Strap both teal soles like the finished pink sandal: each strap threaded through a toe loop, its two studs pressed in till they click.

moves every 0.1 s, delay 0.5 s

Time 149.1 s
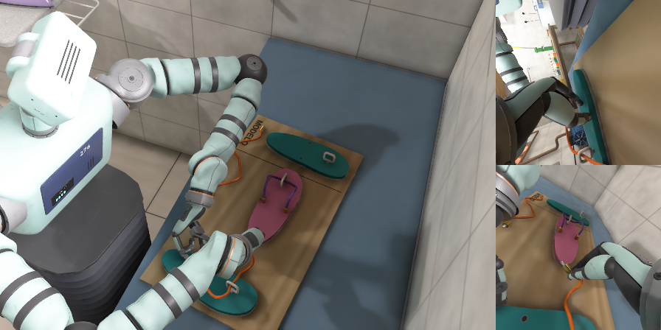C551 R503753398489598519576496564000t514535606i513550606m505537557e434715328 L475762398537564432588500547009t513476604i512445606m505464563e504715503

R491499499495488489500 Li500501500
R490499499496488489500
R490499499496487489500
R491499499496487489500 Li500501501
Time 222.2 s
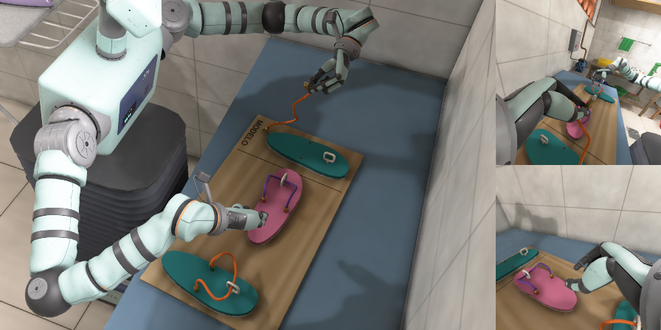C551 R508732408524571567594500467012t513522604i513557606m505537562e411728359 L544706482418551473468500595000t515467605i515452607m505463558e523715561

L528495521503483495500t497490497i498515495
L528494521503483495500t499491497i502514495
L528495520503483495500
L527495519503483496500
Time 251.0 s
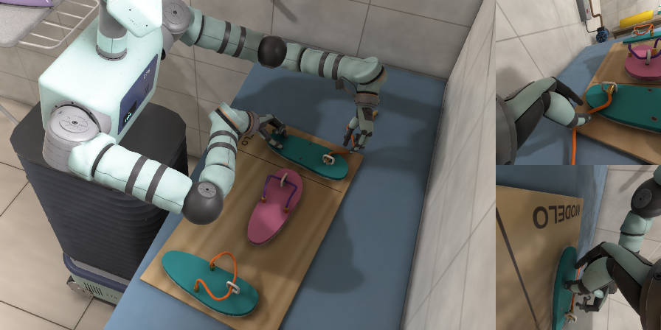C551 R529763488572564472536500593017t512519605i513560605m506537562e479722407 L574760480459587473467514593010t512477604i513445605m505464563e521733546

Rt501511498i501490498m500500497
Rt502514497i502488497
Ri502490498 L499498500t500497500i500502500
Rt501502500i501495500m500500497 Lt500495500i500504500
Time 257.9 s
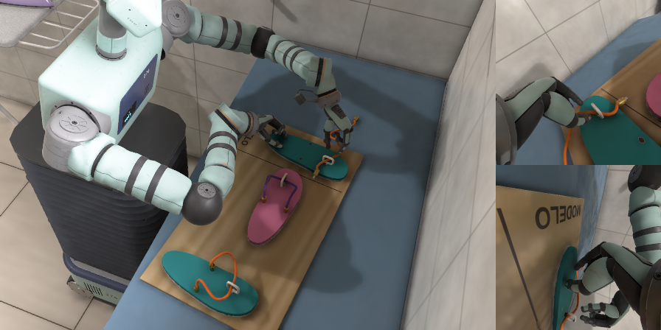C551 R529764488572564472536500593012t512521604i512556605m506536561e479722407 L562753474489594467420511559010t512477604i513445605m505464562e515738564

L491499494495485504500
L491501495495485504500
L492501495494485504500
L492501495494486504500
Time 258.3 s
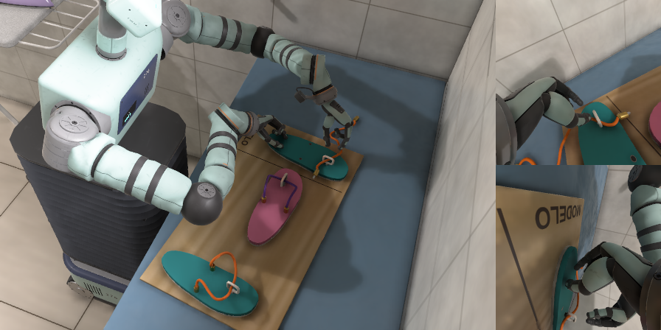C551 R529764488572564472536500593012t512521604i512556605m506536561e479722407 L561749473491590457409510540010t512477604i513445605m505464562e515739564

L492501494495488504500
L494500496497491503500
L496499498498494502500
L498499499
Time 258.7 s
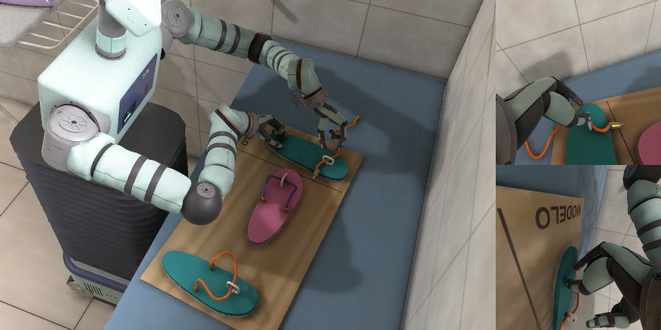C551 R529764488572564472536500593012t512521604i512556605m506536561e479722407 L558749471496585448402506517010t512477604i513445605m505464562e513743562

hold
hold
hold
hold
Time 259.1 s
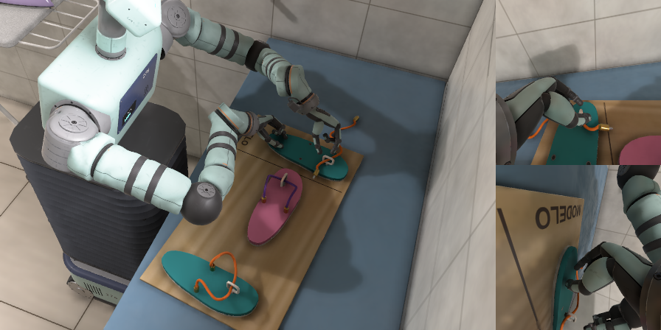C551 R529764488572564472536500593012t512521604i512556605m506536561e479722407 L556750468502581442400501498010t512477604i513445605m505464562e511747558

hold
L500499500
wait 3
L499499499502501500500t500498500i500501500
L498499499505503499500t501493499i501505499m500500499
L497500498508505499500t500498500i500501500m500500501
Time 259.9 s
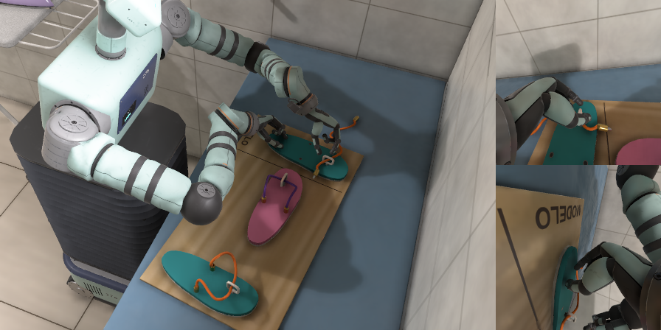C551 R529764488572564472536500593012t512521604i512556605m506536561e479722407 L556750468503581441400500496010t512477604i513445605m505464562e511747558

L496501496511507499500t500494499i500504499m500500499
L496501495513508498500t499503501i499498501m500500501
L496501495514509498500
L495501495514510499500
L495502495514509499500t500501500
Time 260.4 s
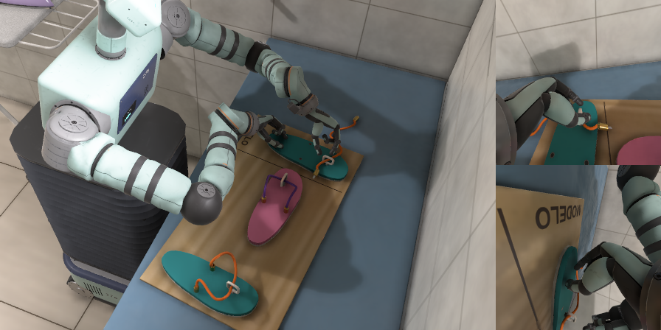C551 R529764488572564472536500593012t512521604i512556605m506536561e479722407 L555750468502583444400501498007t513475604i513446605m505464562e512746557

L495503496512508499500
L496506496510507499500
L497509496508505499500
L498512497505503499500
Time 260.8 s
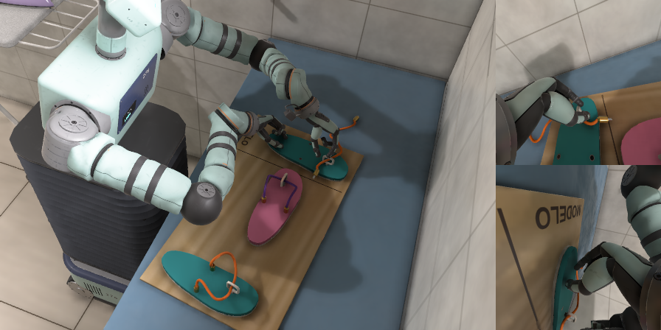C551 R529764488572564472536500593012t512521604i512556605m506536561e479722407 L554752467498592461401502510006t512474605i513447605m506464562e515742554

L498513497
L498512498
L498508499
L499504499
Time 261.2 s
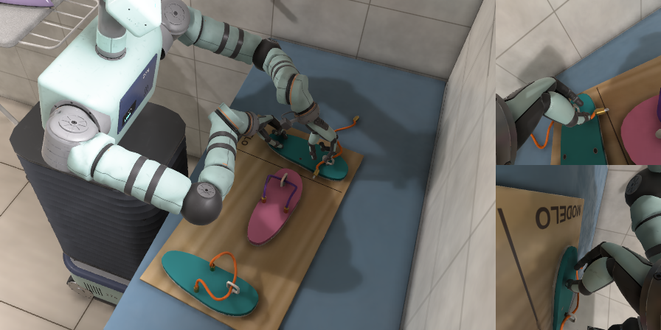C551 R529764488572564472536500593012t512521604i512556605m506536561e479722407 L552754465496598479403501523007t512475605i513446606m506464563e518738549

hold
hold
Lt500496500i500504500
Lt501494500i501506500
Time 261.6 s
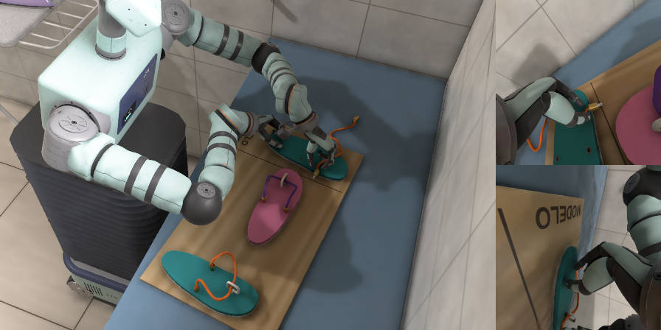C551 R529764488572564472536500593012t512521604i512556605m506536561e479722407 L552760464496599484403500526007t512475605i513446606m506464563e517740548

Li501506500
Lt500494500i501506500
Lt500495500i501506500
Lt500494499i501507499
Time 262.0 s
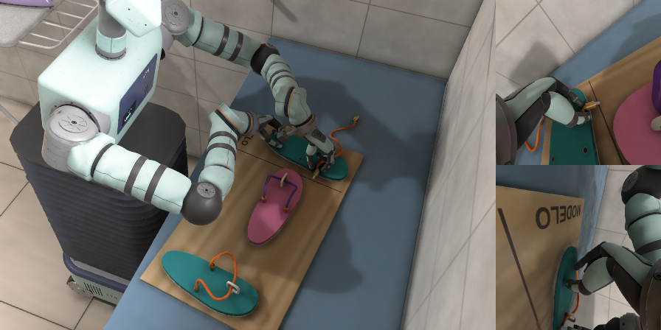C551 R529764488572564472536500593012t512521604i512556605m506536561e479722407 L551762464496599484403500526007t512475605i513446606m506464563e517741548

Lt500492499i501508498
Lt501495498i501506498
Lt501490497i501510497m500500498
Lm500500497
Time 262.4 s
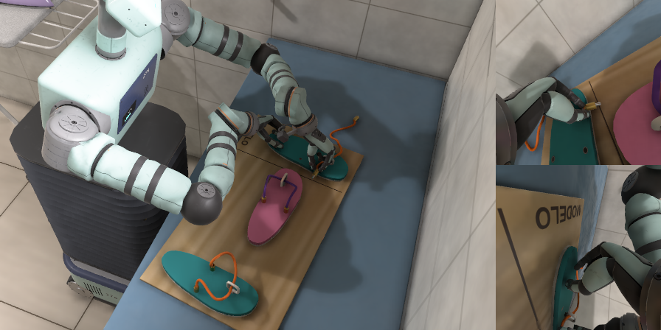C551 R529764488572564472536500593012t512521604i512556605m506536561e479722407 L551762464496599484403500526000t513470605i513452606m506464563e517741548

hold
Lm500500497
Lm500500497
L499499500
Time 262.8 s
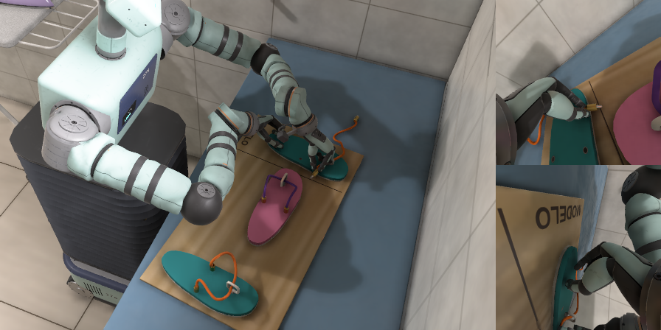C551 R529764488572564472536500593012t512521604i512556605m506536561e479722407 L551762464496599483403500526000t512469605i514453606m506464563e517741548

Lm500500498
Lt501489497
L499498499499503501500i502510497m500499498
L498498498499506501500
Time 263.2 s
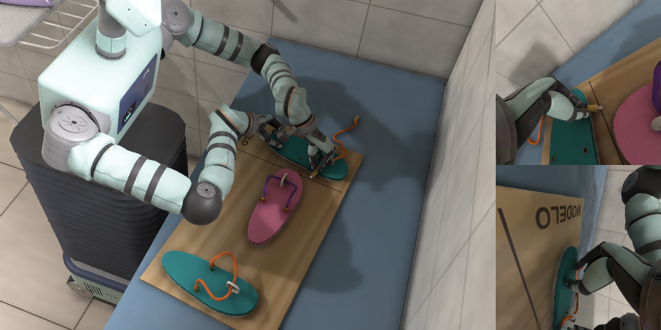C551 R529764488572564472536500593012t512521604i512556605m506536561e479722407 L551762464496599483403500526000t512469606i514455606m506464559e517741548

L497497498499510501500
L495496496498514501500
L495496495497517501500
L494496495496518502500
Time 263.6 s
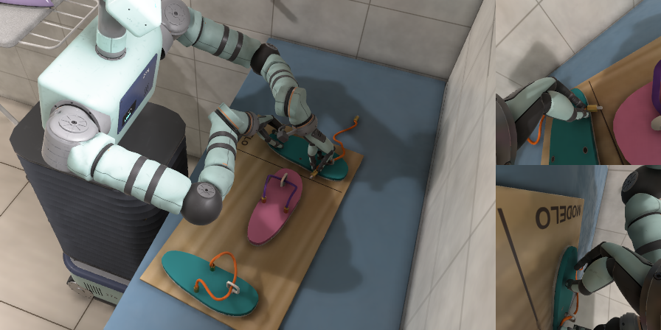C551 R529764488572564472536500593012t512521604i512556605m506536561e479722407 L551762464496598483404500527000t512469606i514455606m506464556e517741548

L493497497496517503500
L493497498496517504500
L492497500495517505500t501488496
L490497501494516505500i501511496
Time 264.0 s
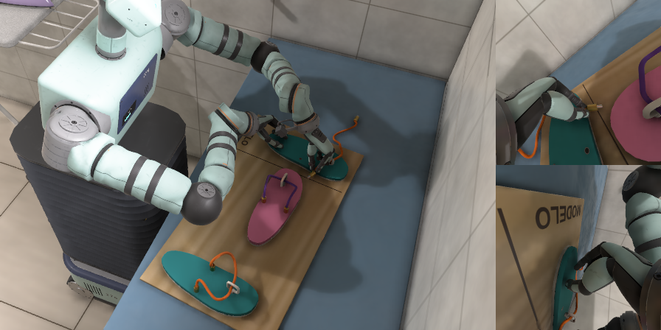C551 R529764488572564472536500593012t512521604i512556605m506536561e479722407 L550761462491598482410500543000t513469606i514455606m506463555e517740550

L490497502494516506500m500500499
L489497503495516507500
L488497503495516506500
L488498503496516506500
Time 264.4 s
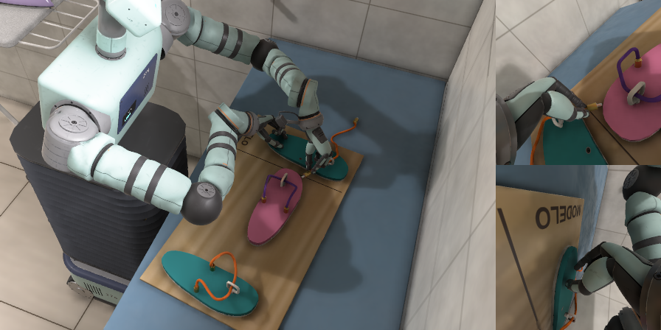C551 R529764488572564472536500593012t512521604i512556605m506536561e479722407 L547760461481596480425499566000t513469606i514455606m506463555e516741552

L486498504497517506500
L484498505497517506500
L484498506498516505500
L485498506498515505500
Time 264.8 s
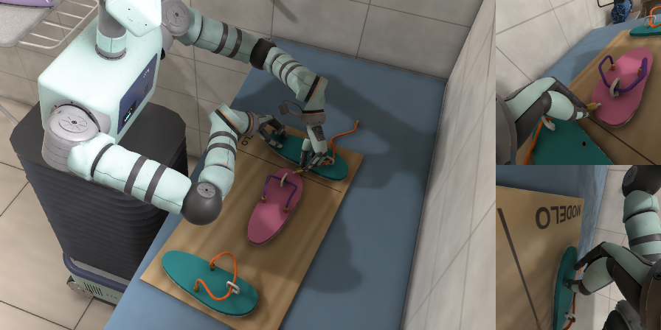C551 R529764488572564472536500593012t512521604i512556605m506536561e479722407 L542759462467592478443499582000t512469606i513454606m506463554e515741555

L488498504499512504500
L491498502500508502500
L494499501m500500501
L496499500500501501500
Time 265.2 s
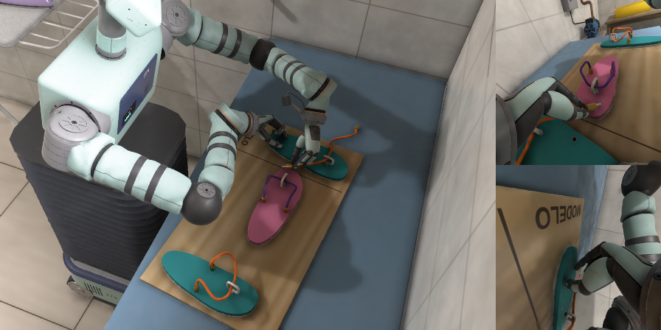C551 R529764488572564472536500593012t512521604i512556605m506536561e479722407 L535759464454587484466500594000t512469605i513454606m506463554e515742555

Lm500500502
hold
hold
L498499499500500502500
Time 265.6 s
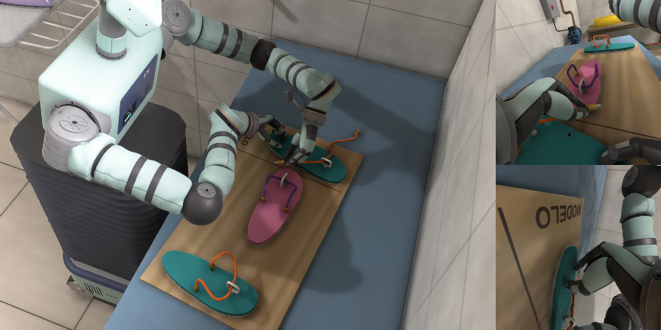C551 R529764488572564472536500593012t512520604i513555605m506536561e479722407 L532758466448585490481500598000t512468605i513454606m506463554e515741554

L498499499499500505500
L498500499499499508500
L499500500499499511500m500500499
L500500500498500514500
